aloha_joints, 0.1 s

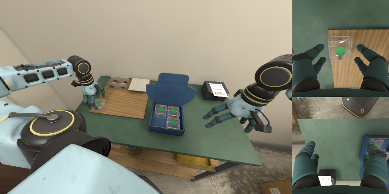R joints 96 25 -83 95 96 -99 -50, 458 -53 165, 0 0 -100, -51 86 0, 112, tips 19 -66 131, 19 66 131, -19 66 131, -19 -66 131. L joints 70 124 -82 123 95 -77 -151, 249 512 68, 0 0 -100, 87 49 -1, 74, tips 19 45 131, 19 -45 131, -19 -46 131, -19 45 131. Torso joints 670. Base. Head 39 47. Camera 115 52 521, 53 43 -73, 63 -78 0
[1.225, 2.156, -1.428, 2.142, 1.654, -1.347, -2.638, 0.66, 0.019, 0.045, 0.131, 0.019, -0.045, 0.131, -0.019, -0.046, 0.131, -0.019, 0.045, 0.131, 1.670, 0.439, -1.453, 1.653, 1.674, -1.724, -0.880, 1.00, 0.019, -0.066, 0.131, 0.019, 0.066, 0.131, -0.019, 0.066, 0.131, -0.019, -0.066, 0.131, 0.670, 0.000, 0.000, 0.000, 0.681, 0.815]

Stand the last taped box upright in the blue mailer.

[1.213, 2.149, -1.462, 2.142, 1.632, -1.304, -2.632, 0.66, 0.019, 0.045, 0.131, 0.019, -0.045, 0.131, -0.019, -0.046, 0.131, -0.019, 0.045, 0.131, 1.670, 0.439, -1.453, 1.654, 1.674, -1.724, -0.879, 1.00, 0.019, -0.066, 0.131, 0.019, 0.066, 0.131, -0.019, 0.066, 0.131, -0.019, -0.066, 0.131, 0.670, 0.000, 0.000, 0.000, 0.681, 0.815]
